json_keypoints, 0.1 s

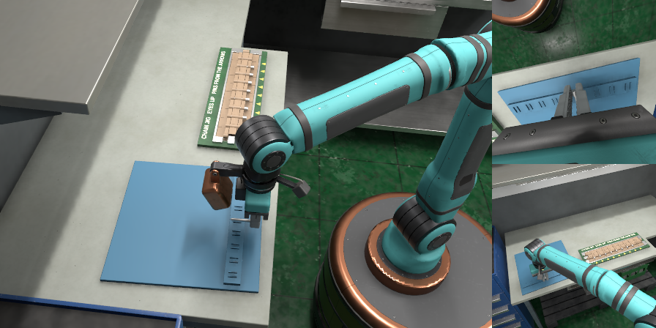R 589 197 56, 0 1 -100, 13 99 1, 9. Camera 684 813 896, -7 -68 -73, -100 6 5
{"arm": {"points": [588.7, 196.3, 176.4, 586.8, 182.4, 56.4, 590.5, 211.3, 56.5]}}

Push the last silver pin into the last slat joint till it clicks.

{"arm": {"points": [575.9, 122.8, 175.3, 574.6, 112.6, 55.4, 577.2, 132.6, 55.3]}}
